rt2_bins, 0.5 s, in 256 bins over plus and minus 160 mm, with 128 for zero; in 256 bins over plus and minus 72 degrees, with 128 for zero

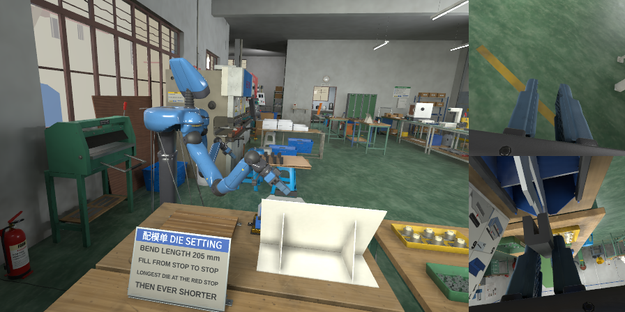R 582 -645 1057, 75 -14 -64, 19 98 0, 17. L 355 557 934, 67 31 -68, 42 -91 0, 23. Base. Camera 300 -1817 1484, 2 97 -22, 100 -2 4

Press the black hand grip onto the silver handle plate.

0 128 128 118 128 128 128 255 128 128 128 128 128 128 193 128 128 128
